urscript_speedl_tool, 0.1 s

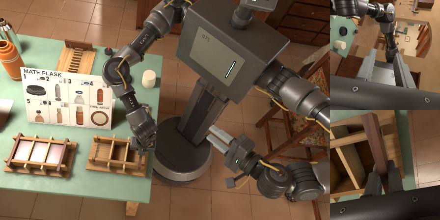R 58 1185 443, 0 100 0, 100 0 -9, 11. L 244 688 326, -65 24 72, -7 -96 27, 32. Camera 1286, 12 86 50, 99 -14 0

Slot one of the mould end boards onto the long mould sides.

speedl(in_tool([0.001, 0.001, 0.022, 0.00, 0.00, 0.00]), a=5) # right
rq_move(255) # right
speedl(in_tool([0.000, 0.000, 0.000, 0.00, 0.00, 0.00]), a=5) # left
rq_move(182) # left
